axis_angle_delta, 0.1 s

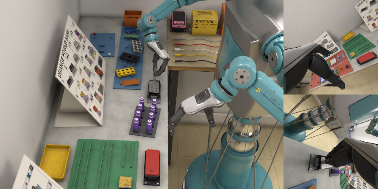R 374 -179 893, 29 35 -89, -67 74 7, 0, tips 15 41 125, 21 50 125, 4 49 125. L 394 409 1179, 0 0 -100, -100 0 0, 96, tips 15 12 123, 21 -106 124, 4 -106 125. Base. Camera 664 1145 1997, -12 -73 -67, -99 16 1

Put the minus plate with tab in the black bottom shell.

right position: -0.1 0.0 -0.6; rotation: 0.70 -0.43 -0.57 1.1; thumb: 0.1 0.6 -0.2; index: -0.1 -0.6 -0.2; middle: 0.0 -0.1 0.0
left position: 0.0 0.0 0.0; rotation: 0.05 1.00 -0.01 0.1
base: 0.0 0.0 0.0
